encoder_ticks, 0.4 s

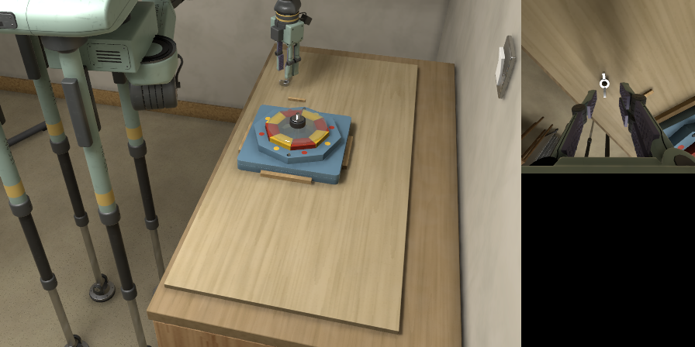R joints -104 105 76 114 70 96 -59, 531 292 937, 0 -1 -100, 72 -70 1, 37. Torso joints 614. Base. Camera 616 -1156 1771, -8 76 -65, 99 11 0
865,3242,2914,3349,2845,3139,1376,37,614,0,0,2048

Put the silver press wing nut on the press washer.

859,3237,2932,3346,2863,3129,1362,37,614,0,0,2048
